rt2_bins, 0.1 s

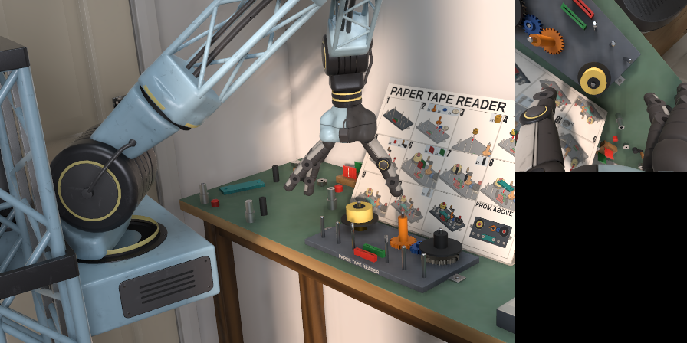R 605 152 101, 0 1 -100, -73 69 1, 152, tips 0 -92 176, 30 124 157, 0 90 178, -30 125 157. Base. Camera -196 -1006 621, 43 85 -32, 87 -48 -9

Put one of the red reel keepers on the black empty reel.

0 127 131 128 128 128 128 6 128 131 128 128 128 128 128 125 128 128 128 128 128 128 128
